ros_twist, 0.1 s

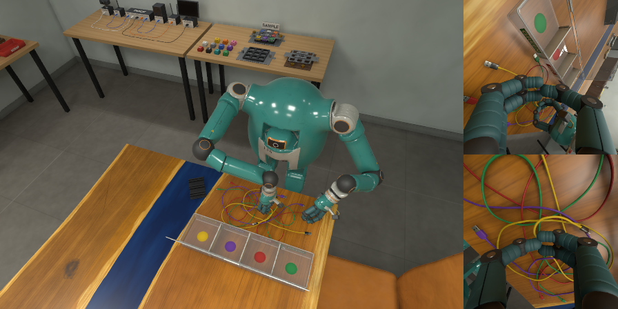R 342 22 805, -1 0 -100, 92 -39 -1, 0, tips 0 -8 130, 12 3 130, -12 3 130. L 399 199 900, 48 -47 -74, 52 -53 67, 0, tips 0 7 126, 12 -5 129, -12 -5 129. Base. Camera 1056 182 2017, -60 -28 -75, -37 93 -4

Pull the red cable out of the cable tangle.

right_twist: {linear: {x: 0.020, y: 0.005, z: -0.049}, angular: {x: 0.05, y: -0.01, z: 1.29}}
right_gripper: {position: 0.000}
right_thumb: {thumb_x: 0.000, thumb_y: 0.000, thumb_z: 0.000}
right_index: {index_x: 0.000, index_y: 0.000, index_z: 0.000}
right_middle: {middle_x: 0.000, middle_y: 0.000, middle_z: 0.000}
left_twist: {linear: {x: 0.000, y: 0.000, z: 0.000}, angular: {x: 0.00, y: 0.00, z: 0.00}}
left_gripper: {position: 0.000}
left_thumb: {thumb_x: 0.000, thumb_y: -0.040, thumb_z: -0.038}
left_index: {index_x: 0.000, index_y: 0.035, index_z: -0.030}
left_middle: {middle_x: 0.000, middle_y: 0.035, middle_z: -0.030}
cmd_vel: {linear: {x: 0.000, y: 0.000}, angular: {z: 0.00}}
